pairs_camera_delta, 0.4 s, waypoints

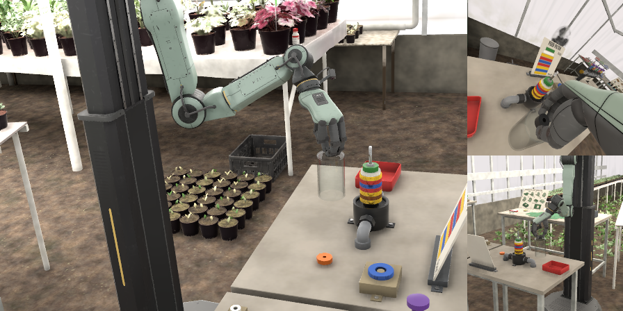R 264 -20 1692, 9 92 38, 38 32 -87, 18, tips 19 37 148, 31 75 150, 7 73 149, -13 52 67. Base. Camera 815, -9 -92 -37

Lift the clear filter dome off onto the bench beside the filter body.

position x=+0 y=+27 z=+13 rotation rx=+0.0 ry=+0.3 rz=+0.1 grip=-15 thumb thumb_x=+3 thumb_y=+23 thumb_z=-8 index index_x=-2 index_y=-14 index_z=-5 middle middle_x=+0 middle_y=-9 middle_z=-4 ring ring_x=+0 ring_y=+0 ring_z=+0 | base forward=+0 left=+0 turn_left=+0.0
